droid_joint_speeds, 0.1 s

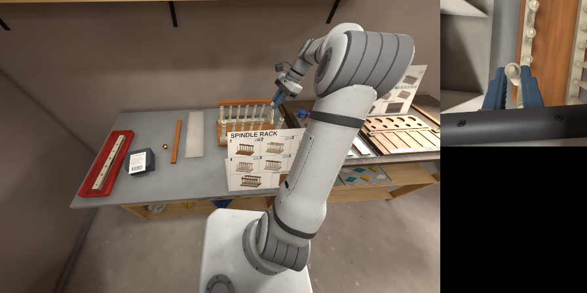R joints 13 26 84 19 82 -126, 588 -48 293, -13 35 -93, 95 32 -1, 16. Torso joints 482. Base. Camera -1 156 706, 62 5 -79, 8 -100 0

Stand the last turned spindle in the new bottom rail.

[0.28, 0.49, 0.01, 0.58, -0.14, -0.14, 1.00, 0.000, 0.000, 0.000, 0.00]
